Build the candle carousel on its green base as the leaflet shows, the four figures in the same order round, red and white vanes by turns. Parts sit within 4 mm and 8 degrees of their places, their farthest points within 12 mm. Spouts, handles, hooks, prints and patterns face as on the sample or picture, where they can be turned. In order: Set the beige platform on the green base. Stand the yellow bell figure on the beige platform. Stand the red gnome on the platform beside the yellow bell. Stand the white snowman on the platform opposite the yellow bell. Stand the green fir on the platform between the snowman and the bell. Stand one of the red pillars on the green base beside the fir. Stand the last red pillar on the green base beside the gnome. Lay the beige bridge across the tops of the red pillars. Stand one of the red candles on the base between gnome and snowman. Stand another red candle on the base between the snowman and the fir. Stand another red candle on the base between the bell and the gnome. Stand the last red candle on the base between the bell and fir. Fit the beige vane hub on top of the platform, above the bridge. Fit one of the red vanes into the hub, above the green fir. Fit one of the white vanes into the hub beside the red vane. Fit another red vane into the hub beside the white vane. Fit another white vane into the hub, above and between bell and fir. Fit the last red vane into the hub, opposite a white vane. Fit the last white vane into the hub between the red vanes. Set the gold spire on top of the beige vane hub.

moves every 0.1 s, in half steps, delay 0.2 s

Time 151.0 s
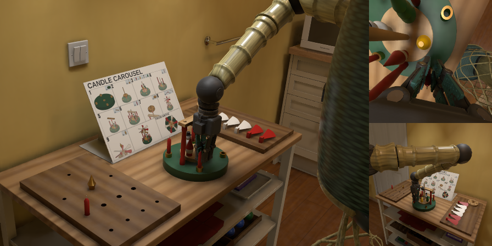C524 R524666560500600501577501436013e599542626

hold
hold
hold
hold
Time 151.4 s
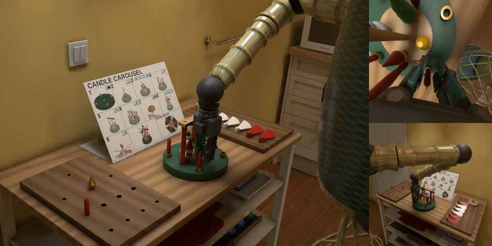C524 R524666560500600501577501436026e599542626

hold
R500484500500500500506e508496501
R498464498e514490503
R493440491e512474503
R484426478e500468500
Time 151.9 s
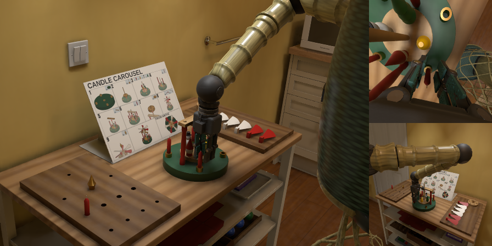C524 R524662560500600501577501436032e601541627

R463444452
R444476427
R431494417
R431500415e389506459
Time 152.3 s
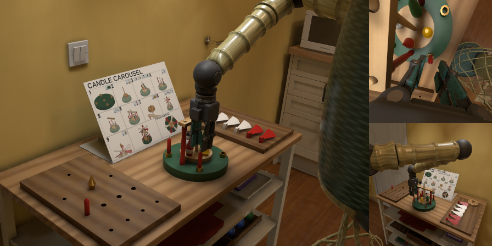C524 R518651553499600501577501436032e598537626

R433502416e395514455
R431504419e398512450
R426504423e404512448
R420504426e408514443
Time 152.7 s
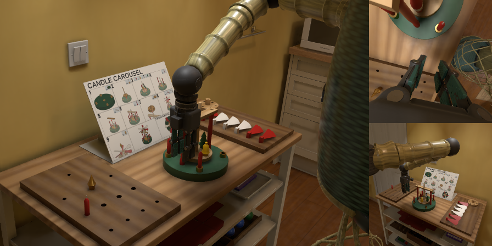C524 R503651535500600501577500436032e573537617

R416502430e414512443
R417504434e422514444
R411502441
R410508445
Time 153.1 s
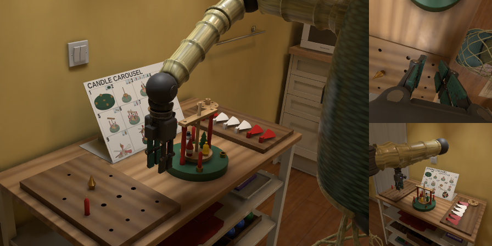C524 R485652519500600501577500436032e553540605

R403502452
R405504455
R405508457
R407512459e449530439
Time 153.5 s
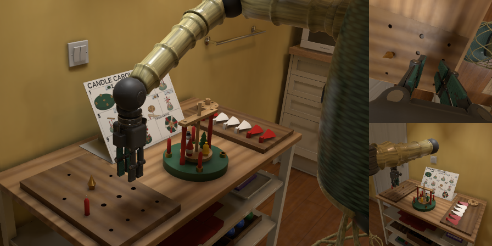C524 R465653507501600501577500436032e536542591

R418516464
R437520472
R462520486
R485520495
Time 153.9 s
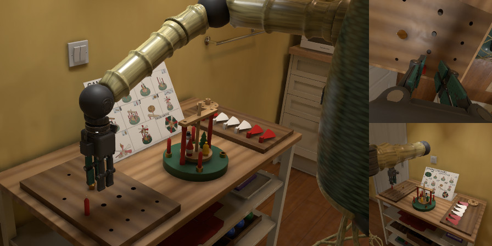C524 R446656499501600501577500436032e524548577

R498514502
R500506500500498502500
hold
hold
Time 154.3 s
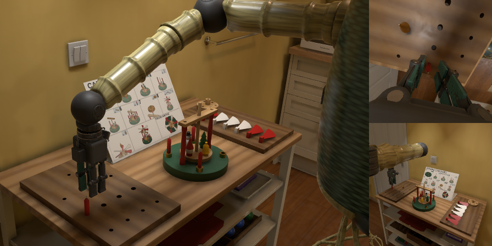C524 R442659498500600501577500436032e521551572

R500516500
R500534500500502502500
R500548500
R500550500
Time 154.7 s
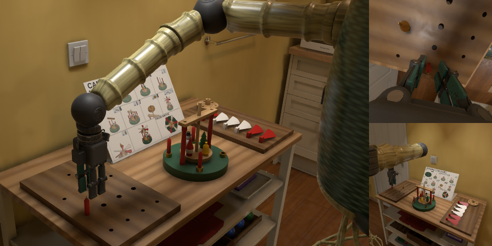C524 R442662497500600501577501436032e521552572

R502542498498500500500
R500528500
hold
hold
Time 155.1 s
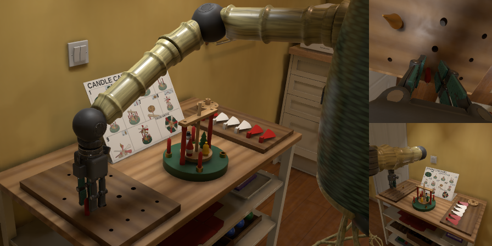C524 R442672497499600500577501436032e521558570

hold
hold
R500500500500500500468
hold
hold
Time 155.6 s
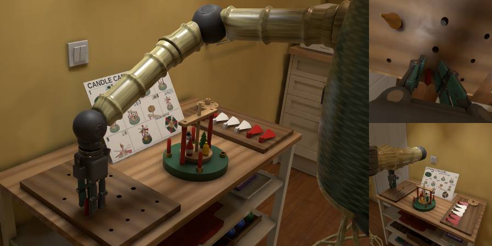C524 R442672497499600500577501436032e521559570

hold
hold
hold
R500488500
R502470500
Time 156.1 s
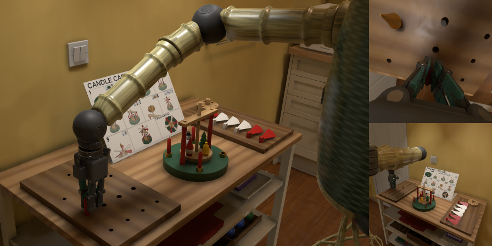C524 R442672497499600500577501436013e521559570

R506450501
R517438506
R548446517
R581464530
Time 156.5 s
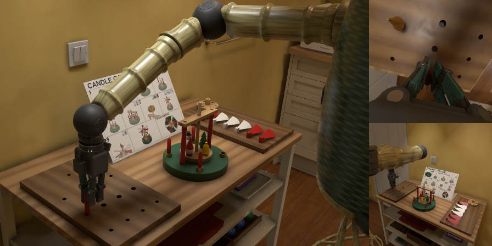C524 R443666498499600500577501436013e521555572

R600478538e553476569
R602484538
R602490538
R602492538
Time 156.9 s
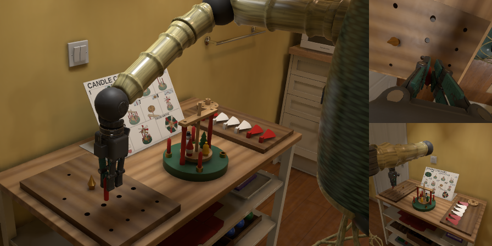C524 R458657503498600500577502436013e530547584

R601492542502500498500
R601492544e568488559
R599492548
R596492552
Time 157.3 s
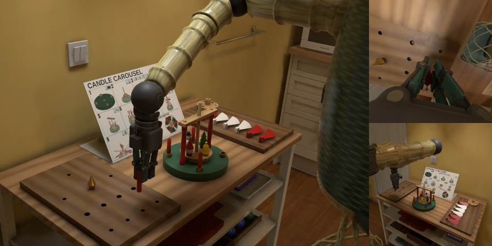C524 R480655512498600500577502436013e543542597

R592492557
R589492563
R586492570e604492558
R582492572
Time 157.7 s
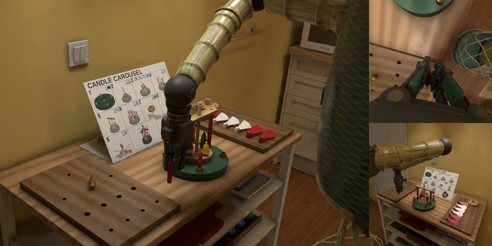C524 R501653523498600500577502436013e561539610

R576492577
R571490581
R567492586e622494536
R562492590e626500529
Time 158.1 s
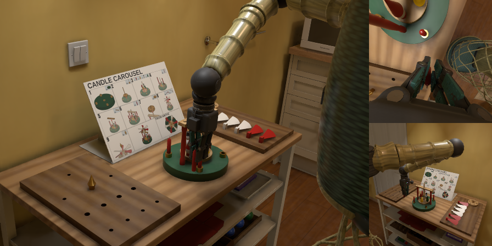C524 R519651539498600500577501436013e585537622

R558492593e627498523
R554492593e626504515
R554494593
R552494593
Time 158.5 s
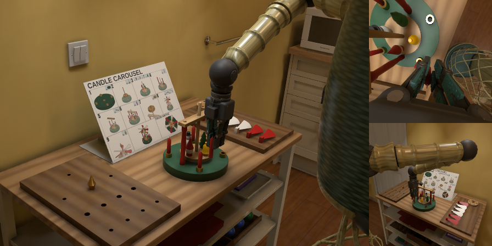C524 R533650558499600500577501436013e613536629

R550498593
R543508588
R516530559
R491548525502500498500
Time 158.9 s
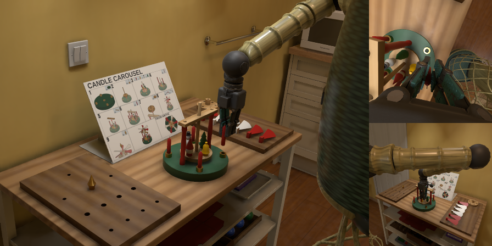C524 R545649579499600500577501436013e641538629

R484546506
R492530499
R500514496
R504506498
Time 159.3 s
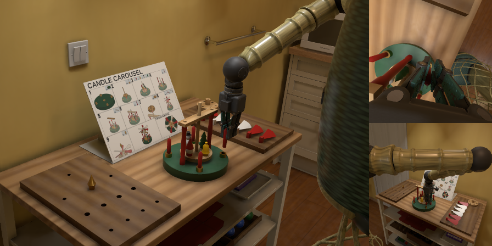C524 R546657587500600500577500436013e641539629

R500504500
R496502498
hold
hold
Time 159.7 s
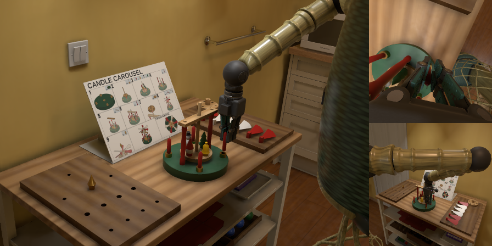C524 R546660587500600501577501436013e640540629

hold
R500500500
R500500500
hold
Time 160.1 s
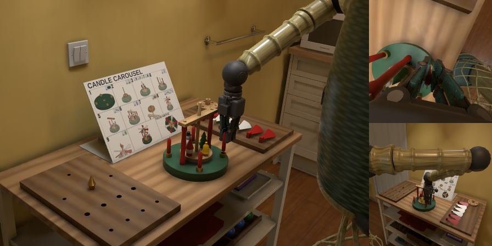C524 R546660587500600501577501436013e639540629

hold
hold
hold
hold
